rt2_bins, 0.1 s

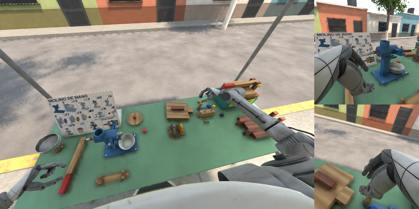R 626 -481 164, 16 41 -90, 99 -4 15, 26, tips 15 29 134, 25 71 135, 7 72 135, -11 43 71. L 305 422 162, 17 -67 -72, -93 13 -34, 20, tips 14 -25 134, 17 -76 135, 7 -47 80, -10 -43 71. Base. Head -12 49. Camera 128 -16 758, 64 -13 -75, -20 -98 0

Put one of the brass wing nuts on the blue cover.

0 140 117 124 115 136 115 205 128 127 128 128 128 128 128 128 128 128 128 128 128 128 128 128 128 128 206 128 128 128 128 128 128 128 128 128 128 128 128 128 128 128 128 128
